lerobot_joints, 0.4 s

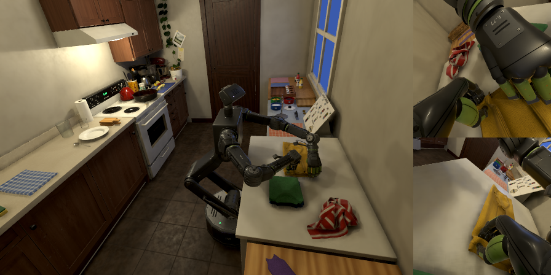R joints 75 57 -80 106 108 -62 -46, 424 -169 838, -2 1 -100, 5 100 1, 11, tips 16 40 121, 21 63 124, 4 67 124, -12 66 121, -27 68 109. L joints 81 -12 -79 35 101 -63 -48, 552 -170 837, -1 0 -100, -5 100 0, 11, tips 16 -39 121, 21 -64 124, 4 -67 124, -13 -66 122, -28 -69 109. Torso joints 324. Base. Camera 299 -1379 1795, -27 83 -49, 96 25 -11
{"right_j1.pos": 75.5, "right_j2.pos": 57.4, "right_j3.pos": -80.2, "right_j4.pos": 105.6, "right_j5.pos": 108.1, "right_j6.pos": -62.3, "right_j7.pos": -45.7, "right_grip.pos": 11, "right_thumb_x.pos": 16.0, "right_thumb_y.pos": 39.6, "right_thumb_z.pos": 121.0, "right_index_x.pos": 20.8, "right_index_y.pos": 63.3, "right_index_z.pos": 123.9, "right_middle_x.pos": 4.2, "right_middle_y.pos": 67.1, "right_middle_z.pos": 123.9, "right_ring_x.pos": -12.2, "right_ring_y.pos": 65.8, "right_ring_z.pos": 121.5, "right_little_x.pos": -27.5, "right_little_y.pos": 68.1, "right_little_z.pos": 109.3, "left_j1.pos": 81.2, "left_j2.pos": -12.0, "left_j3.pos": -79.1, "left_j4.pos": 34.7, "left_j5.pos": 101.5, "left_j6.pos": -63.2, "left_j7.pos": -47.5, "left_grip.pos": 12, "left_thumb_x.pos": 16.4, "left_thumb_y.pos": -38.8, "left_thumb_z.pos": 120.9, "left_index_x.pos": 20.8, "left_index_y.pos": -64.0, "left_index_z.pos": 124.2, "left_middle_x.pos": 3.8, "left_middle_y.pos": -66.6, "left_middle_z.pos": 124.2, "left_ring_x.pos": -12.5, "left_ring_y.pos": -66.3, "left_ring_z.pos": 121.6, "left_little_x.pos": -27.9, "left_little_y.pos": -68.6, "left_little_z.pos": 109.1, "t1.pos": 323.9, "forward.pos": 0.0, "left.pos": 0.0, "turn_left.pos": 0.0}

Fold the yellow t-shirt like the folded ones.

{"right_j1.pos": 75.5, "right_j2.pos": 56.8, "right_j3.pos": -80.2, "right_j4.pos": 105.7, "right_j5.pos": 107.7, "right_j6.pos": -62.1, "right_j7.pos": -44.9, "right_grip.pos": 0, "right_thumb_x.pos": 16.2, "right_thumb_y.pos": 45.7, "right_thumb_z.pos": 119.4, "right_index_x.pos": 20.9, "right_index_y.pos": 57.1, "right_index_z.pos": 123.2, "right_middle_x.pos": 4.2, "right_middle_y.pos": 62.0, "right_middle_z.pos": 124.0, "right_ring_x.pos": -12.2, "right_ring_y.pos": 60.6, "right_ring_z.pos": 121.5, "right_little_x.pos": -27.6, "right_little_y.pos": 63.3, "right_little_z.pos": 109.3, "left_j1.pos": 80.9, "left_j2.pos": -10.4, "left_j3.pos": -79.2, "left_j4.pos": 37.0, "left_j5.pos": 101.1, "left_j6.pos": -63.2, "left_j7.pos": -46.7, "left_grip.pos": 0, "left_thumb_x.pos": 16.4, "left_thumb_y.pos": -45.5, "left_thumb_z.pos": 119.6, "left_index_x.pos": 20.8, "left_index_y.pos": -58.0, "left_index_z.pos": 122.9, "left_middle_x.pos": 3.9, "left_middle_y.pos": -61.5, "left_middle_z.pos": 123.1, "left_ring_x.pos": -12.5, "left_ring_y.pos": -61.2, "left_ring_z.pos": 121.6, "left_little_x.pos": -27.9, "left_little_y.pos": -63.2, "left_little_z.pos": 109.1, "t1.pos": 323.9, "forward.pos": 0.0, "left.pos": 0.0, "turn_left.pos": 0.0}
